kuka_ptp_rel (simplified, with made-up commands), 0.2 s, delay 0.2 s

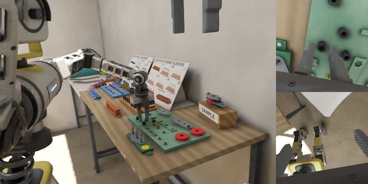R joints -22 147 49 77 -40 107 -149, 398 -242 1310, 0 0 -100, 0 -100 0, 110. L joints 103 69 -123 99 -88 69 -49, 416 383 890, 0 0 -100, 97 22 0, 26. Torso joints 431. Base. Camera 244 -584 1308, 15 95 -27, 98 -18 -9

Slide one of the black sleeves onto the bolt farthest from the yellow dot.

R: PTP_REL {A1 0.00, A2 -0.06, A3 -0.02, A4 0.05, A5 -0.02, A6 -0.03, A7 -0.01}
L: PTP_REL {A1 -0.73, A2 -0.31, A3 -0.05, A4 -0.24, A5 -0.24, A6 -0.71, A7 0.18}
